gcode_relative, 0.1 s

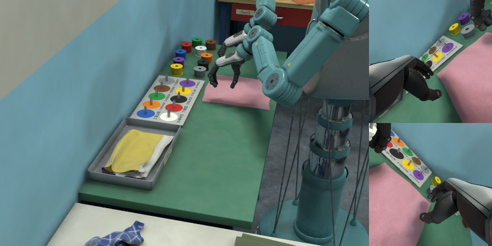R 399 -179 82, 4 -3 -100, 100 -4 4, 45, tips 15 17 124, 21 77 126, 4 77 126. L 406 15 82, 4 0 -100, -100 4 -4, 45, tips 15 -17 124, 21 -77 125, 4 -77 126. Base. Camera 255 1777 917, 14 -86 -49, -98 -18 2

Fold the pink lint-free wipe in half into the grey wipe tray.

T1 G91 G1 X-9.6 Y-4.2 Z-7.2 A0.0 B0.4 C0.0 S46.5
T2 G91 G1 X-9.8 Y-4.0 Z-7.4 A-0.1 B0.4 C0.0 S47.3
